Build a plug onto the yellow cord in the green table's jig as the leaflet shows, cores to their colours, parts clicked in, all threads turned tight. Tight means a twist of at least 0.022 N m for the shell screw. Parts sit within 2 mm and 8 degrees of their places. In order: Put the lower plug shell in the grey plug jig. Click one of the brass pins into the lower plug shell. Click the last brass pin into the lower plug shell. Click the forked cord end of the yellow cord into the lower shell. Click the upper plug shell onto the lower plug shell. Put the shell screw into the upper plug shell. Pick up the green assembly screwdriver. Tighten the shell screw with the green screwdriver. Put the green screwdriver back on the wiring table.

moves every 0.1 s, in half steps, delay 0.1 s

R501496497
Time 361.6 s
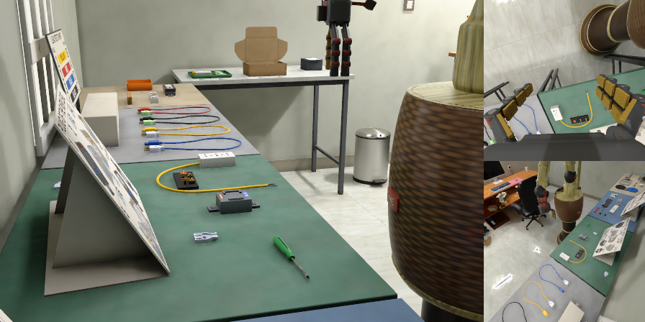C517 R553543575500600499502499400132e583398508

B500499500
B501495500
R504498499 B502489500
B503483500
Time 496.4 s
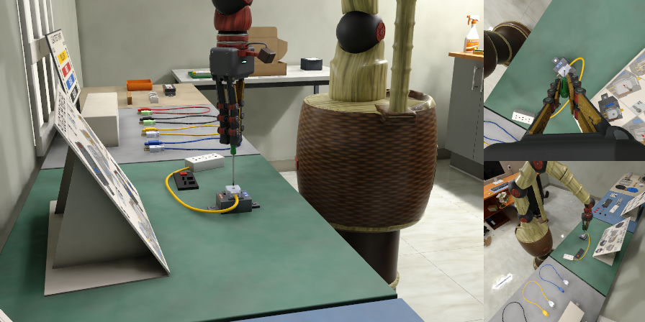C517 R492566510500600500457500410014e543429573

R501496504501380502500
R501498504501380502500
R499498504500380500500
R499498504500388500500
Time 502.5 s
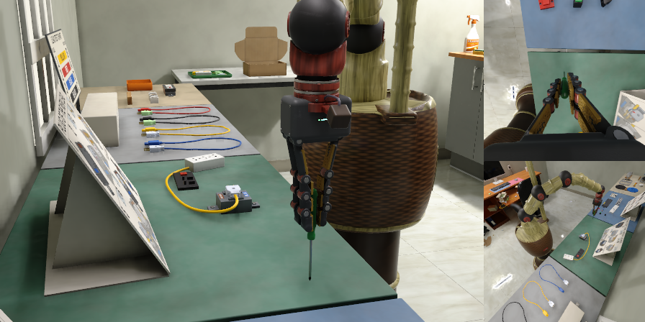C517 R523578430500600500404500471015e550466524

R490510548
R487518558
R486528556
R486536550
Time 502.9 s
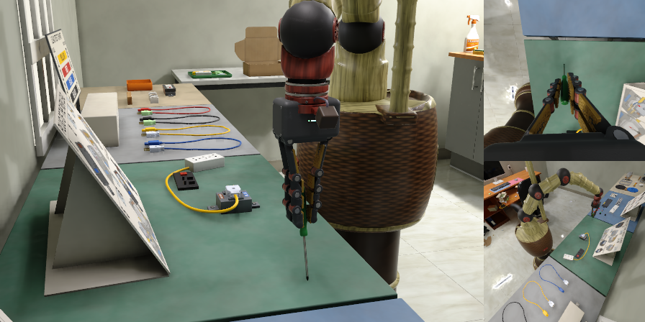C517 R520580440500600499404500471015e549461528

R489542546
R491542541
R493544539
R494546530
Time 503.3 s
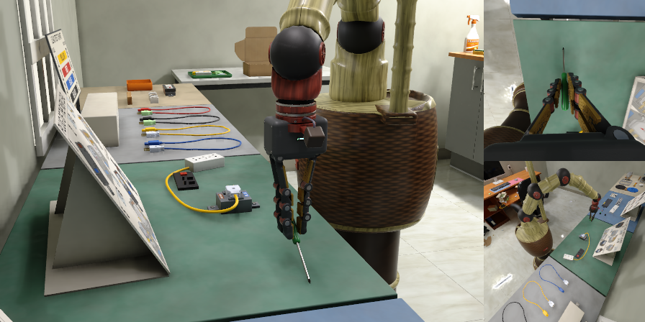C517 R517590448500600500404500471015e547460531

R495550523
R496542514
R500532511
R502514506
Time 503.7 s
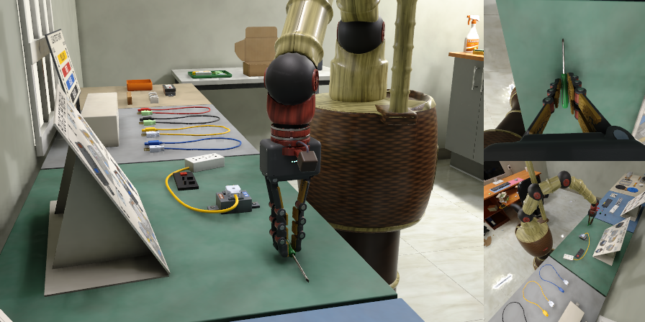C517 R516600452500600500404500471015e545464530

hold
hold
hold
hold
R501496502500500500519
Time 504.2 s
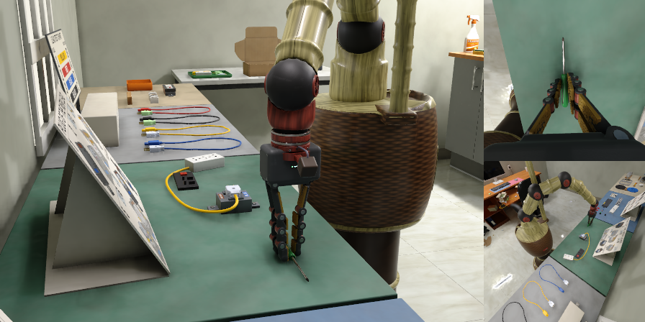C517 R516601453500600500404500471015e545465530

hold
hold
hold
hold
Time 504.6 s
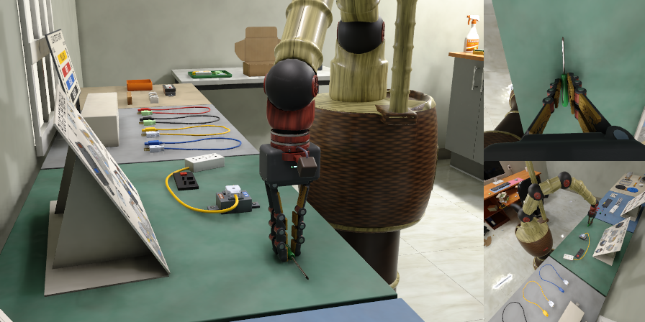C517 R516601453500600500404500471018e545465530

hold
hold
hold
R503490501
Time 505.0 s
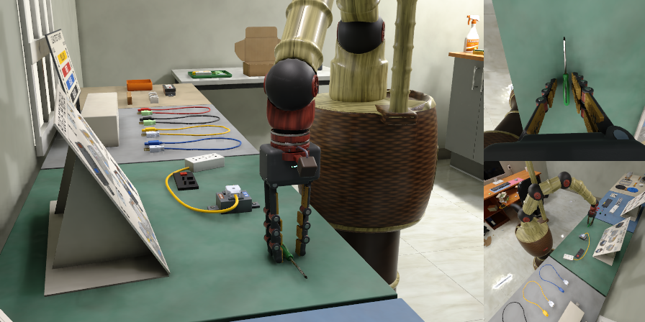C517 R516601453500600500404500471034e545465530

R503482503
R503468503
R501458504
R501448502
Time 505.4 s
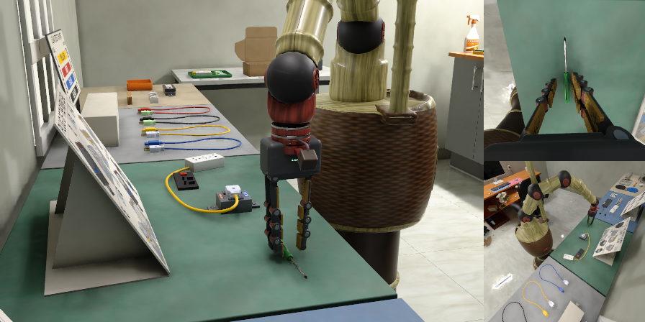C517 R516598453500600500404500471034e545463531

R501448502
R503448501
R503450501
R503450503
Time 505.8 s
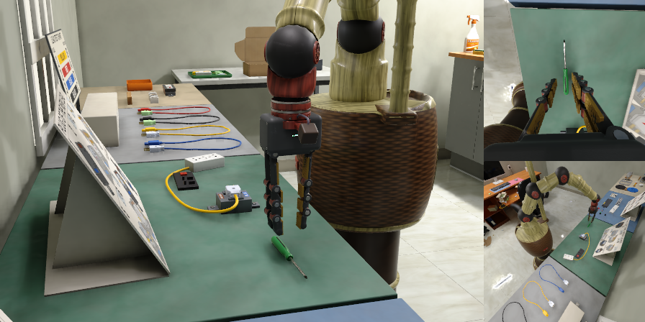C517 R516588453500600500404500471034e546457534

R503446501
R501452502
R501462502
R501476504
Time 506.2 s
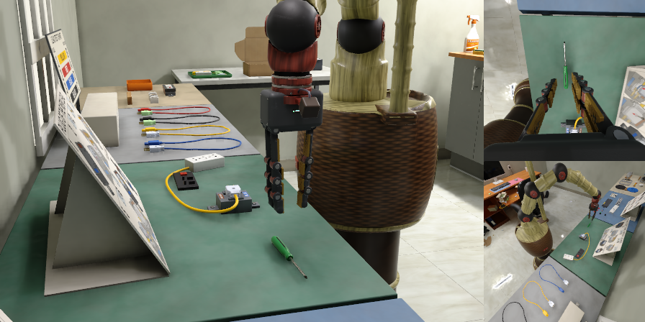C517 R516578453500600500404500471034e548452537

hold
hold
R503498501
hold
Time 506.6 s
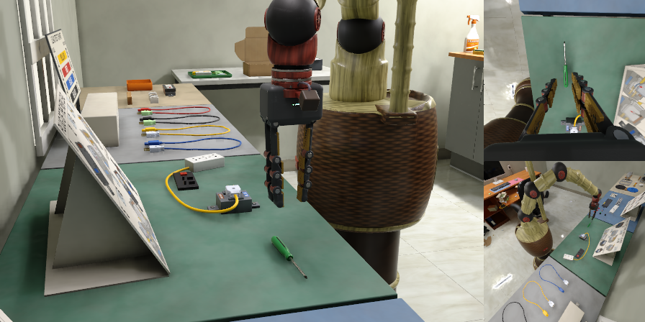C517 R516576453500600500404500471034e548451538

hold
hold
hold
hold
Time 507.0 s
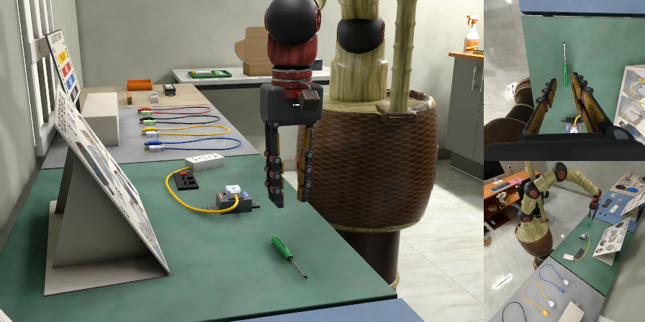C517 R516576453500600500404500471034e548451537

hold
hold
hold
hold
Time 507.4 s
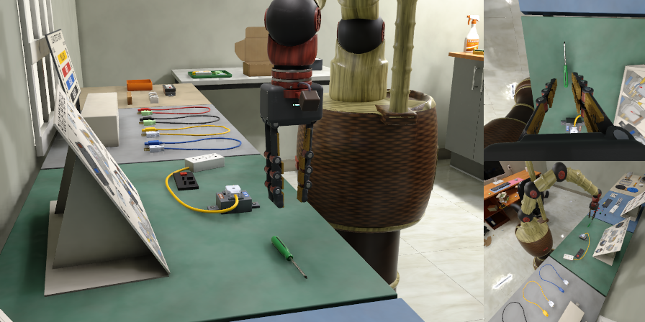C517 R516576453500600500404500471034e548451537

done
